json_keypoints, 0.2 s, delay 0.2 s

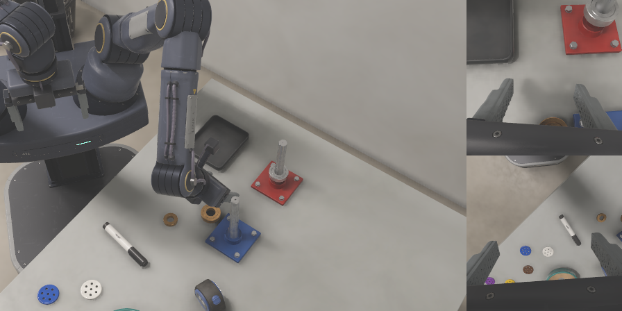R 376 23 1151, 0 0 -100, 0 100 0, 110. L 426 340 867, -32 52 -79, 85 52 0, 72. Camera 1245 100 2159, -56 18 -81, 27 96 3
{"right": {"points": [376.6, 22.9, 1271.1, 376.4, -42.3, 1151.2, 376.5, 87.7, 1151.0]}, "left": {"points": [464.8, 277.3, 962.1, 465.6, 364.0, 867.2, 386.9, 316.3, 867.6]}}

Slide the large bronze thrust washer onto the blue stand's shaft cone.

{"right": {"points": [376.5, 22.7, 1271.1, 376.4, -42.4, 1151.2, 376.4, 87.6, 1151.1]}, "left": {"points": [454.8, 258.7, 965.2, 482.5, 341.4, 870.8, 393.1, 319.7, 870.4]}}
